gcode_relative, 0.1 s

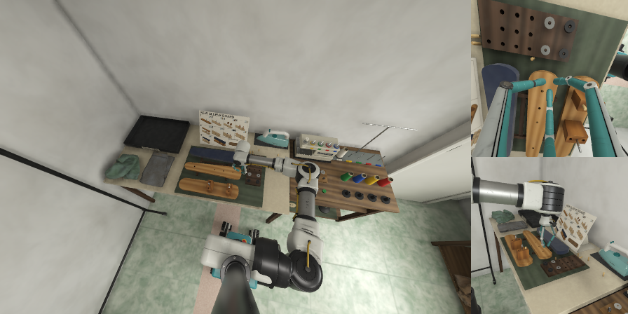R 527 87 931, -2 1 -100, -96 28 2, 19, tips 0 -16 200, 14 8 199, -14 8 199. Base. Camera 43 11 1993, 48 11 -87, 23 -97 0

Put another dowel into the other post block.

G91 G1 X12.6 Y-6.2 Z-16.2 A0.0 B0.0 C0.0 S19.2
